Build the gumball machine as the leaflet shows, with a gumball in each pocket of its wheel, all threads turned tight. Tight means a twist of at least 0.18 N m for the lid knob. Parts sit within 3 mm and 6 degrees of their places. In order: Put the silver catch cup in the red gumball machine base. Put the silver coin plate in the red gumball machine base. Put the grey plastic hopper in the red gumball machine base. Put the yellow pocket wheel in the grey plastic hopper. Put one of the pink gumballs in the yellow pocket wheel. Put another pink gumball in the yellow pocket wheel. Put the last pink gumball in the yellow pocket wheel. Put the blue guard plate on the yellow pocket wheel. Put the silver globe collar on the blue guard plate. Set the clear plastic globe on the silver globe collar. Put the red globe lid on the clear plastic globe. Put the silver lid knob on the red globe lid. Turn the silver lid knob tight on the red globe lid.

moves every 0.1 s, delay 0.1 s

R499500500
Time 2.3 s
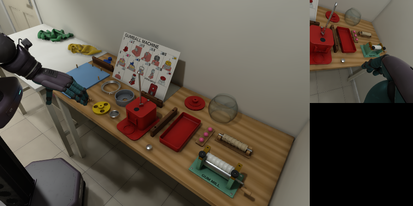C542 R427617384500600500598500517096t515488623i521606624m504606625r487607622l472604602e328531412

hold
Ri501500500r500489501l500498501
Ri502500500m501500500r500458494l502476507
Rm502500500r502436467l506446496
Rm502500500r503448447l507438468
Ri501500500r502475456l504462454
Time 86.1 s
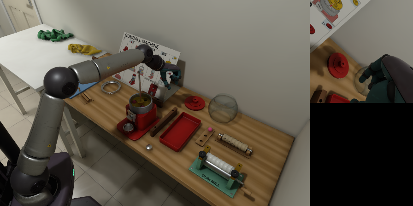C542 R526658454526595481577492564021t515522624i515572626m507543574r490540566l479539560e431600382

R548533467507514501500
R546535466506514501500
R545535466506514501500
R545535466507515501500
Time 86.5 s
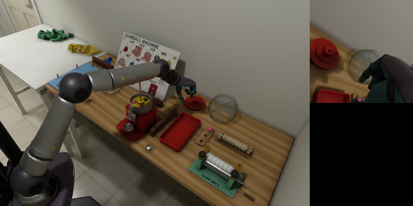C542 R543670443521597484587489548021t515522624i515572626m507543574r490540566l479539560e441607383

R545535466507514500500
R543533467505512500500
R539531469504509499500
R531525475
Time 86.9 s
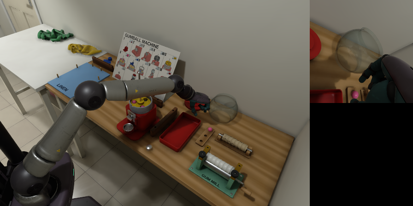C542 R557682433518598488593487534021t515522624i515572626m507543574r490540566l479539560e448614383

R523518481
R513510489
R505504495500500500500
R500500498
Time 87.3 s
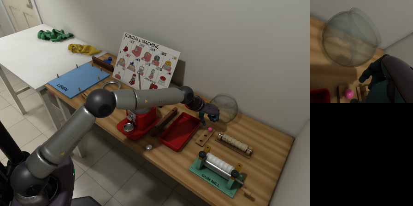C542 R566689426518598489594486530021t515522624i515572626m507543574r490540566l479539560e455620382

hold
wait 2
R501507498
R502515498
R503520497
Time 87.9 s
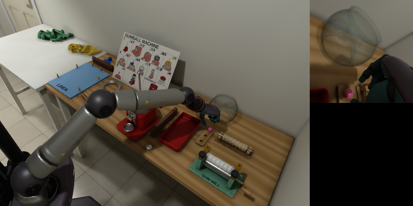C542 R567691425518598489594486530021t515522624i515572626m507543574r490540566l479539560e456621382

R502519497
R502515497
R501513497
R501508498
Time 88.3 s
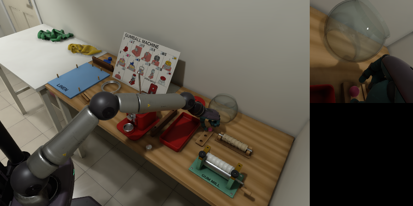C542 R568697425518598489594486530021t515522624i515572626m507543574r490540566l479539560e457624382

hold
R499501499
Rt500505500i500494500
hold
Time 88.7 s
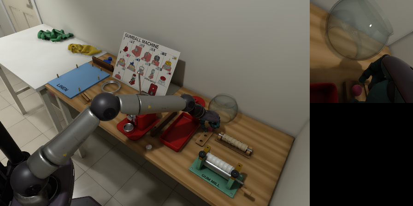C542 R568699425518598489594486530021t515522624i515572626m507543574r490540566l479539560e458624383

Ri500493500
Rt501505500i501495500
Ri500497500
Rt501500500i500497500
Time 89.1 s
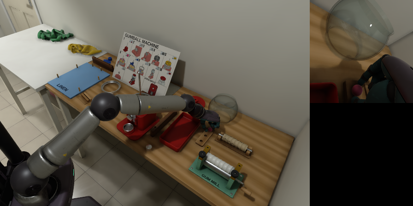C542 R568699425518598489594486530011t514528624i515564626m507543574r490540566l479539560e458624383

Rt501505499i501493498m500500499r500500499l500500499
Rt500503500i500499499m499500500r499500500l500501500
R499496499
R499488499t501501500i500499500l500500501
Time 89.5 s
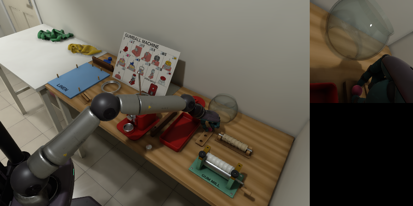C542 R568699425518598489594486530009t515529624i515563625m506544574r490540566l479539559e458624383

R499485499t501504499i501493499m500500499r500500499l500500499
R499487499t501508497i502489497m500500497r500500497l500500497
Rl501500497
Rt500507498i501493498m500500497r500500497
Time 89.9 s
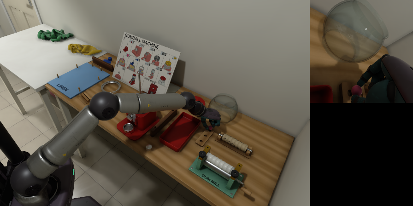C542 R568695425518598489594486530008t515529624i516561625m506544572r490540563l479539557e457623382

Rt500507499i500494499m500500497r500500497l501501498
Rt501510498i501492498m500500497l500500498
R495497496500501500500m500500497r500500497l500500498
R487493491499504500500t501507498i501494498m500500497r500501497l500500498
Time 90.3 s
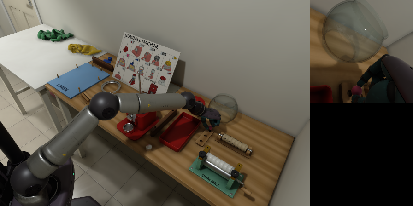C542 R568695425518598489594486530008t515530624i516561625m506544569r490540561l479540555e457623382

R477488484496508500500t500505499i500495499m500500497
R468483479494512500500t500503499i500497499m500500499l500501499
R462482474492516501500m500500501r500501501l500500501
R458482471492519501500t500502500i500497499m500500503r500500502l501500502
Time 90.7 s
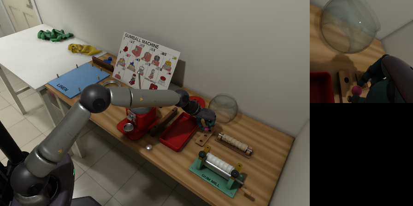C542 R560691419516597483597488521009t515529624i515561626m506544566r490541558l478540553e450617384

R456484470491520502500i500498500m500500503r500500503
R456486470491521503500t500502500m500500503r500499503l501500502
R456488469491521503500i500498500m500500503r500500503l500499502
R457489468491520504500
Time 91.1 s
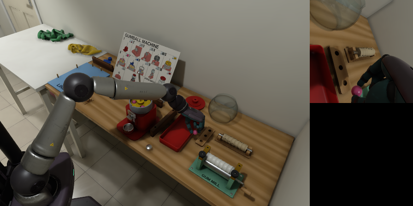C542 R543686407507595469599491495009t515529625i515562626m506544570r490541562l479540556e434608390

R458490468491519504500m500500502l500500502
R460491470492519504500t500501500r500500501
R465493474494515504500i500498499
R472495479496510503500m500500501
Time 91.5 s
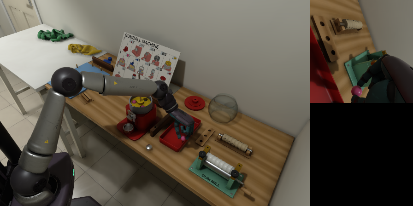C542 R529683397495592460596494474010t515528625i515562626m506544572r490541564l479540558e426604391

R481496485
R489498492r500500501
hold
hold
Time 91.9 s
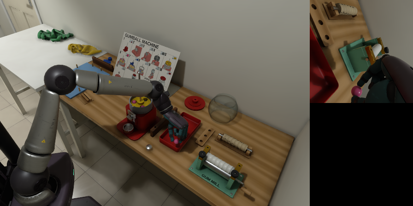C542 R524682393492591459595495471010t515528625i515562626m506544573r490541564l479540558e423602390

Ri500499500
Rl500499500
R500498498
R500493499e500495502
R499486499e499488502
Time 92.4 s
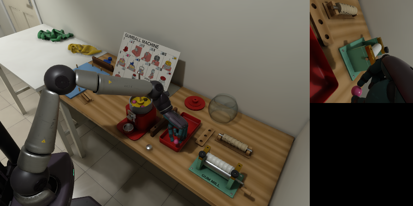C542 R524682393492591459595495471010t515528625i515562626m506544573r490541565l478539558e423602390

R499478499e499480502
R499472499e499475500
R499468499e500473499
R499470499e500473499
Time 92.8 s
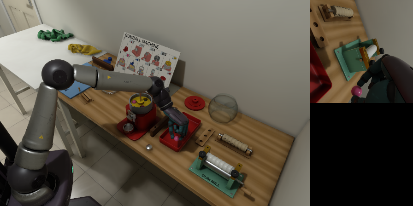C542 R524674393492591459595495471010t515528625i515562626m506544573r490541565l478539558e423594390

R499471499e500474500
R500472499e500475500
R500474499e500476501
R499475499e501476501
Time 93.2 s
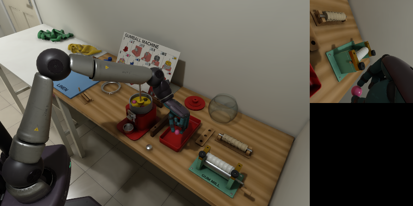C542 R524664393492591459595495471010t515528625i515562626m506544573r490541565l478539558e423584390

R499476499e501475501
R499474499e500474501
R499472499e500474500
R499473499e500475500
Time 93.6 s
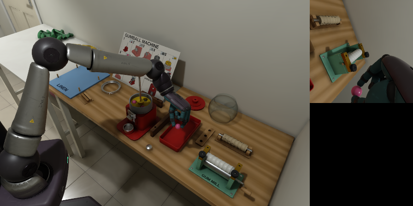C542 R524655393492591459595495471010t515528625i515562626m506544573r490541565l478539558e423575390

R499475499e501476500
R499477499e501477501
R499481499e501478502
R499487499e501483503
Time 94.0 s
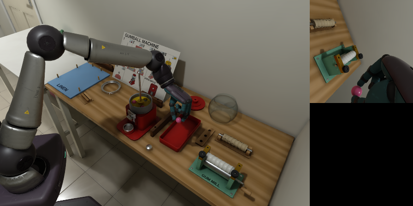C542 R524646393492591459595495471010t515528625i515562626m506544573r490541565l478539558e423567390

hold
hold
R499498498
hold
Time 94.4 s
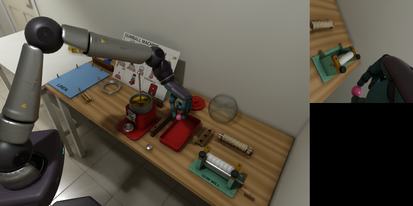C542 R524644393492591459595495471010t515528625i515562626m506544573r490541565l478539558e423564391

hold
hold
B499502500
B498509500
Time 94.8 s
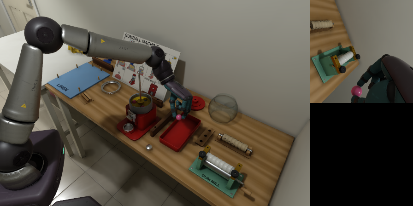C542 R524644393492591459595495471010t515528625i515562626m506544573r490541565l478539558e423564391

B495520500
B493531500
B491541500
B489549500
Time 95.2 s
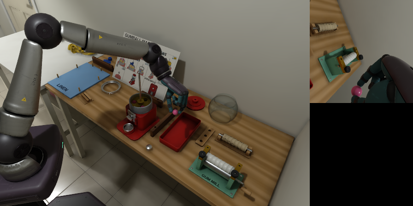C542 R519644404492591459595495471010t515528625i515562626m506544573r490541565l478539558e418564403

B487555500
B486559501
B486561501
B486562500
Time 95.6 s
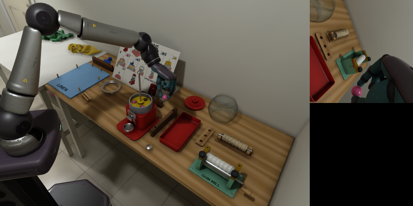C542 R510644426492591459595495471010t515528625i515562626m506544573r490541565l478539558e411564420

B486560500
B486557500
B488552500
B490545500
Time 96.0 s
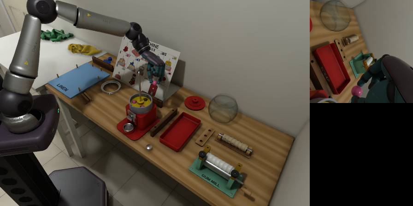C542 R499644450492591459595495471010t515528625i515562626m506544573r490541565l478539558e400564445

B492537500
B494527500
B496516500
hold
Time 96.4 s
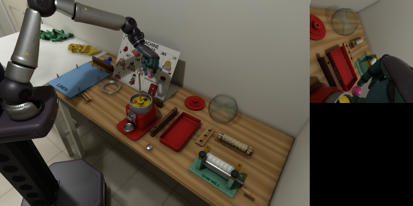C542 R493644465492591458595495471010t515528625i515562626m506544573r490541565l478539558e393564462

hold
hold
hold
hold
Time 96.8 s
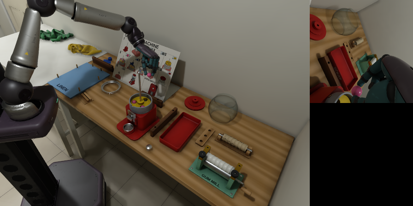C542 R494644464492591459595495471010t515528625i515562626m506544573r490541565l478539558e393564462

hold
hold
hold
R498504493499503501500
R497509487498507502500
